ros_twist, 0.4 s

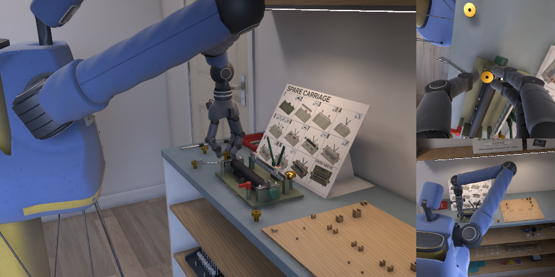R 581 -18 94, 0 1 -100, 90 43 1, 22, tips 0 -23 177, 15 21 178, -15 22 178. Base. Camera 323 -1454 597, 13 94 -30, 99 -15 -5

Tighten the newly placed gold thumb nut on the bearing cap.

twist: {linear: {x: 0.004, y: -0.004, z: 0.009}, angular: {x: 0.00, y: -0.02, z: 1.52}}
gripper: {position: 0.025}
thumb: {thumb_x: 0.000, thumb_y: -0.004, thumb_z: 0.000}
index: {index_x: 0.000, index_y: 0.000, index_z: 0.000}
middle: {middle_x: 0.000, middle_y: 0.003, middle_z: 0.000}
cmd_vel: {linear: {x: 0.000, y: 0.000}, angular: {z: 0.000}}
